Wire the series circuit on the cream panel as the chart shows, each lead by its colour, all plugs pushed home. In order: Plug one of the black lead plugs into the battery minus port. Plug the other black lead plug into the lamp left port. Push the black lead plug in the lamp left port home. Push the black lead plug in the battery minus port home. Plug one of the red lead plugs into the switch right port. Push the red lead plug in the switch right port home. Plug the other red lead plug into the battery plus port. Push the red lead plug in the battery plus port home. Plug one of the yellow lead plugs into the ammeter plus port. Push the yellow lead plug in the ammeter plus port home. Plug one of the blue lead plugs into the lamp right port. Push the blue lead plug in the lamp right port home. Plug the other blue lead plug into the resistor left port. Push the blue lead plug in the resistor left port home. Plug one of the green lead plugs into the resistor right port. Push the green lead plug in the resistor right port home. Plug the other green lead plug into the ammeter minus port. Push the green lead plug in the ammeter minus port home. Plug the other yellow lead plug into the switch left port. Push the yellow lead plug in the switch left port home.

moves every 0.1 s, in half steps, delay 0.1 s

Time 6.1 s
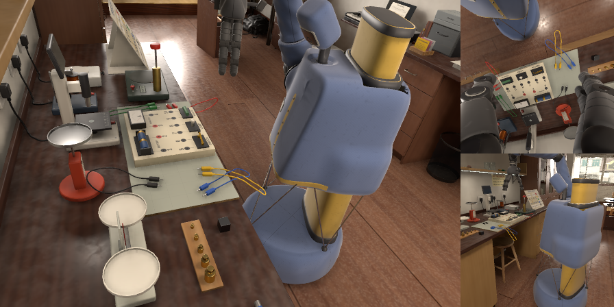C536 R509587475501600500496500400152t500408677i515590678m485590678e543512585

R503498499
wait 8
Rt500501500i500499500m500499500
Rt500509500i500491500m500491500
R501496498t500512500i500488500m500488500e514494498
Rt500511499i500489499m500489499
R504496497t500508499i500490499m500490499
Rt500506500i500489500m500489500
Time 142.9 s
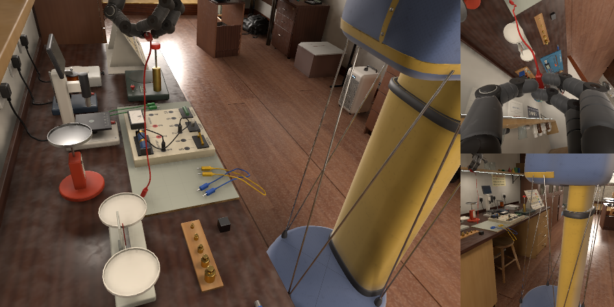C536 R465561406510582443596477484000t500491660i515517660m485500658e474478562

R525560516502554501500e505538519
R545552533504558501500
R558548546504558499500
R559550548504552499500
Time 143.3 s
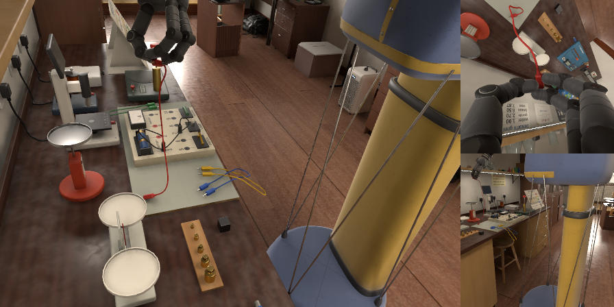C536 R472573412488583446582477447000t500491660i515517660m485500658e475485566

R552554546504546499500e499522502
R545558544504542499500e498518492
R543560542506538498500e494524485
R540566539506534498500e494534479
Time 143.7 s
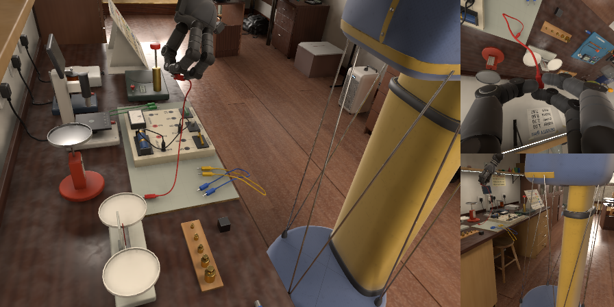C536 R481585422473585454561478424000t500491660i515517660m485500658e474490564

R532562535506530498500e492530479
R524570533505526496500e498538484
R508568529505522496500e500538492
R498570523507520496500t500515489i500483491m500492494e498540492
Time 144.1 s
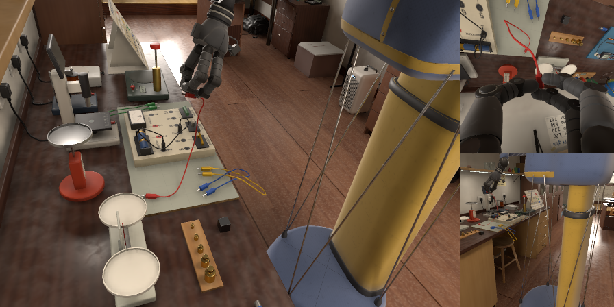C536 R485599430466586462545479413000t500491660i515517660m485500658e473497560

R491572521507516494500t500512492i500486493m500494496e505540495
R489576520507514494500t500509494i500488495m500497498e504540501
R489578520507512494500t500508494i500489495e507546502
R487574514507510494500t500510493i500488494m500496497e507546502
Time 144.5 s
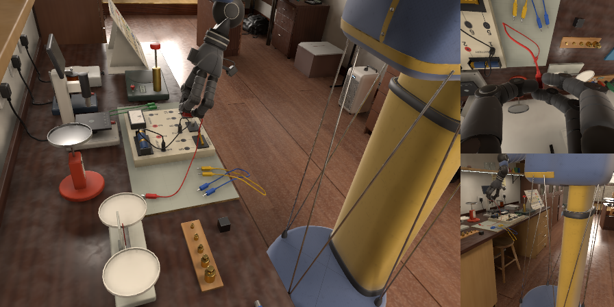C536 R483616434467589470534482408000t500490660i515517660m485501659e473505558

R486572510507506494500t500511492i500487493m500495496e507542502
R479570506507502494500t500513491i500485492m500493495
R471566502506500492500t500515490i500484492m500492495
R470552496506500492500t500516489i500483491m500491494
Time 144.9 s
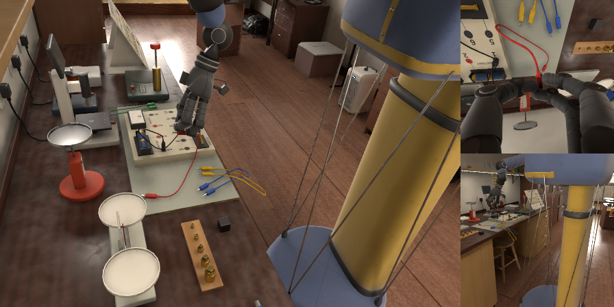C536 R478631436471592475531485406000t500491660i515517660m485500659e474514557

R473538493505500495500t500517488i500482490m500491493
R481524493
R488514495502500499500t500514490i500484492m500493495
Rt500510493i500487494m500496497
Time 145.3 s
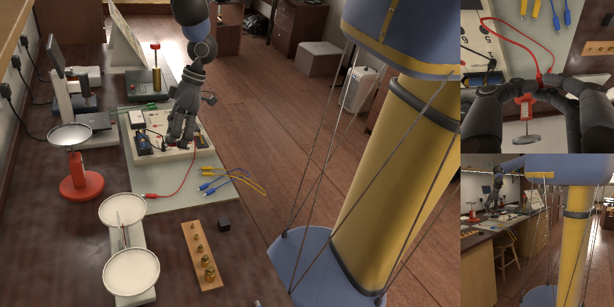C536 R473638435474594478530486406000t500491660i515517660m485500658e474517555

R501500498t500508495i500489495m500498498
hold
hold
Rt500509494i500488494m500496498
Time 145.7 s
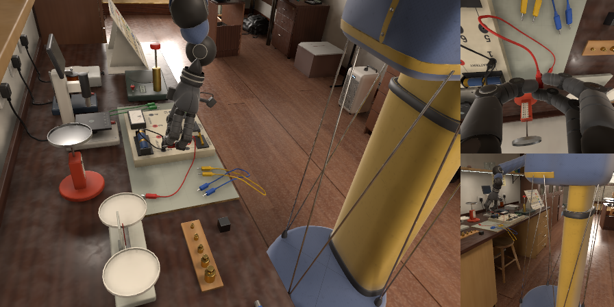C536 R473638435474594478530486406000t500491660i515517661m485501659e474517555

Rt500511493i500487494m500495497
R502496499t500512492i500486493m500494496
Rt500511492i500487493m500495496
Rt500508495i500489495m500497498
R502498499
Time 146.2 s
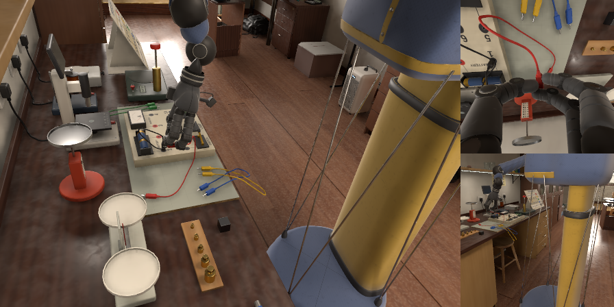C536 R473638435474594478530486406000t500491660i515517661m485501659e474517555

hold
hold
R493520496500502500500e501508498
R484542494501502498500t500507495i500490495m500498498
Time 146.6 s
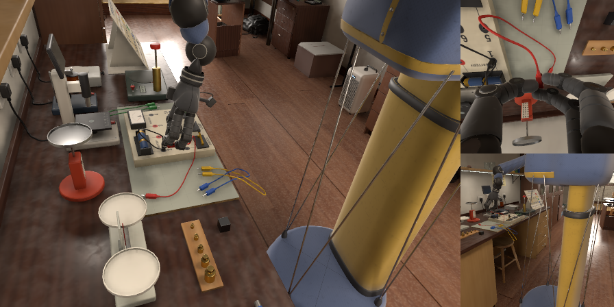C536 R472640435473594478530486406000t500490660i515517661m485501659e474517555

R479560491503502497500
R476564490503504497500t500508495m500497498
R476564490501504498500t500509494i500488494m500496498e505536480
R477562492501504498500t500510493m500495497e505534482
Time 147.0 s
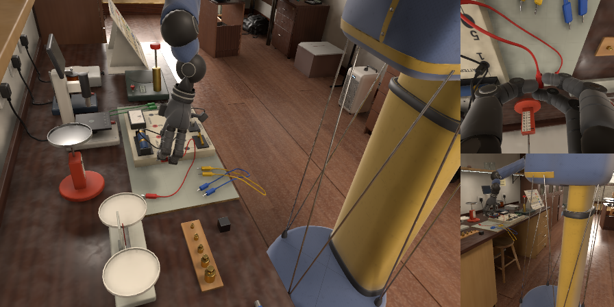C536 R467654434476595481527487405000t500490660i515517661m485501659e475525550

R481556493501502498500t500511492i500487493e506532484
R490550494501502498500t500512492i500486493m500494496e506530486
R495538497t500513491i500485492e506524492
R500530500t500510494i500489495m500495497e505518496
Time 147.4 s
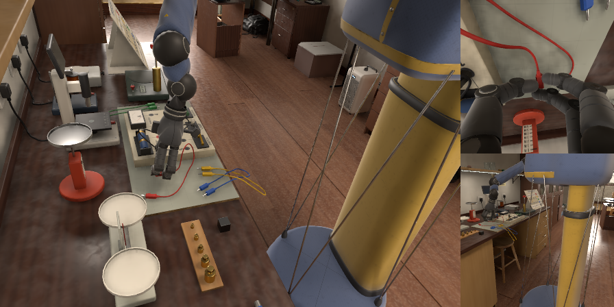C536 R464665433477596482526488404000t500490660i515517661m485501659e476530546

R502516499t500503498i500496498m500498499e504512499
Rt500499500i500501500m500501500
Rt500498500i500502500m500502500
Rt500496500i500504500m500504500
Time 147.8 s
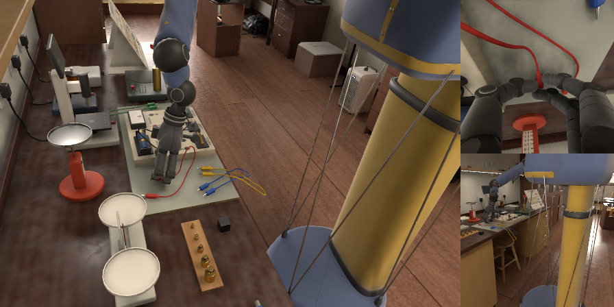C536 R464667433477596482526488404000t500489660i515517661m485502659e476532546

Rt500495500i500505500m500505500
Rt500491500i500508499m500513500
Rt500493499m500513501
Rt500496498i500503499
